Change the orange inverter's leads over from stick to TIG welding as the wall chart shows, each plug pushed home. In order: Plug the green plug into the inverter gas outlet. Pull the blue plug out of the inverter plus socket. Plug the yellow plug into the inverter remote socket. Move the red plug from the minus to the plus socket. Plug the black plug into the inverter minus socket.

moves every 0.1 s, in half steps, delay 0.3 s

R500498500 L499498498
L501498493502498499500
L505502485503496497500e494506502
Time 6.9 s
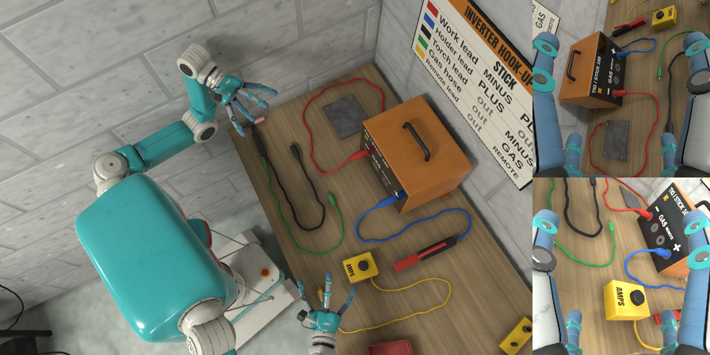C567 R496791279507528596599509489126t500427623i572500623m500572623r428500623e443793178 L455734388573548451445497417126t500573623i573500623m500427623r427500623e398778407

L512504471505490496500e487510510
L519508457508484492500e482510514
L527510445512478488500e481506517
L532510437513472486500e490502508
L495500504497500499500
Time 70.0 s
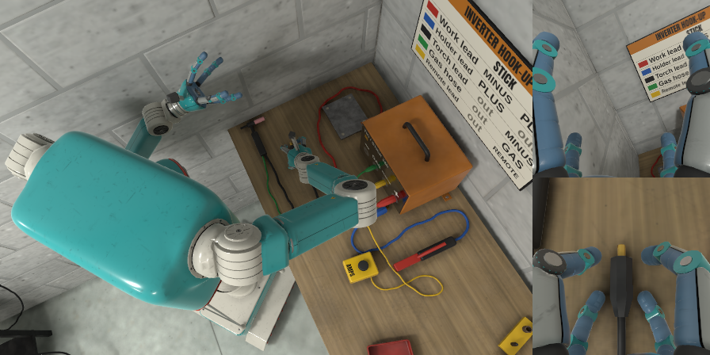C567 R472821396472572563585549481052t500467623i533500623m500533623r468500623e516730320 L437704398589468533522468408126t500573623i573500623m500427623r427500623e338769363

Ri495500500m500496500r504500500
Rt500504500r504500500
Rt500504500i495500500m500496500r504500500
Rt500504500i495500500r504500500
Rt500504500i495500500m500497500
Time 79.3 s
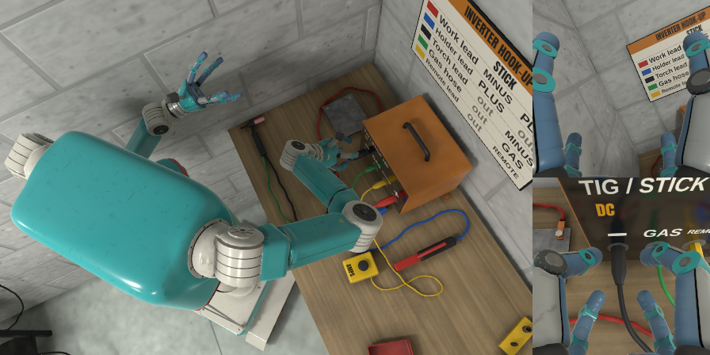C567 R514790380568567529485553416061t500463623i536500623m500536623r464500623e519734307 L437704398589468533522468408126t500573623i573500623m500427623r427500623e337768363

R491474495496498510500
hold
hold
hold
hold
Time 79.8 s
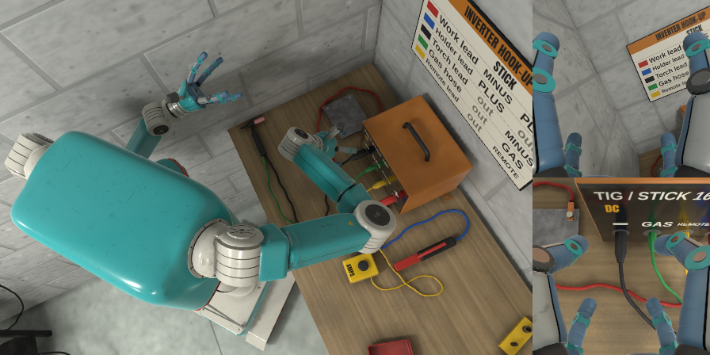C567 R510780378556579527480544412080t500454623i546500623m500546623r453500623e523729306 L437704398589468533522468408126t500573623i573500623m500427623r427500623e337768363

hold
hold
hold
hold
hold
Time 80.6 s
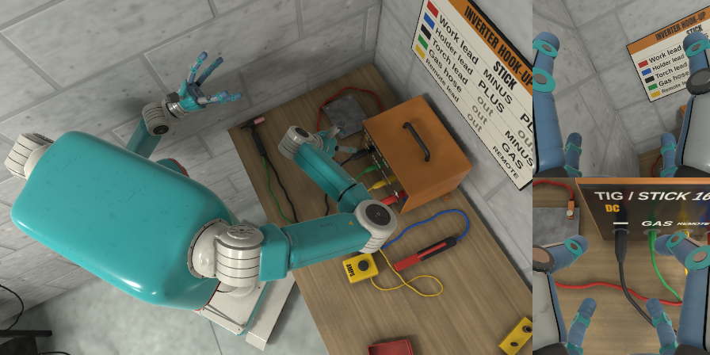C567 R510780378556579527480544412080t500454623i546500623m500546623r453500623e523729306 L437704398589468533522468408126t500573623i573500623m500427623r427500623e338768363

done
